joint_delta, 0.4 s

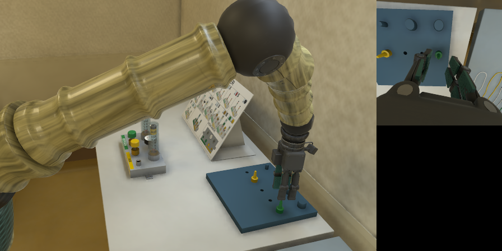R joints 134 43 10 91 -51 -50 60, 756 -528 107, 0 0 -100, -75 -66 0, 42. Torso joints 690. Base. Camera -102 -822 743, 71 54 -45, 62 -78 3

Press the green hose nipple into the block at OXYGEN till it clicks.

R473495499496501525501500
